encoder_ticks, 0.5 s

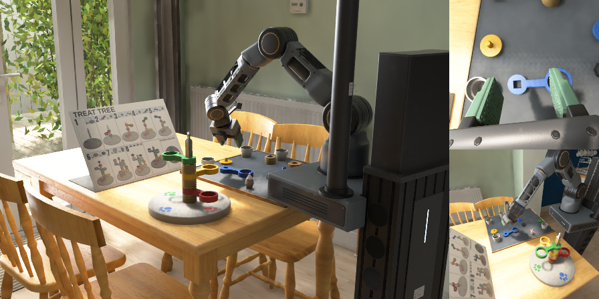R joints -16 44 95 -55 49 -60, 585 27 138, 27 -57 -77, -90 -44 1, 61. Torso joints 508. Base. Camera -903 1136 592, 78 -57 -25, -59 -81 0
1868,2548,3126,1418,2609,1365,61,508,0,0,2048

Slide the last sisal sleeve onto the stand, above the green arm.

1992,2732,2935,1328,2843,1532,61,508,0,0,2048
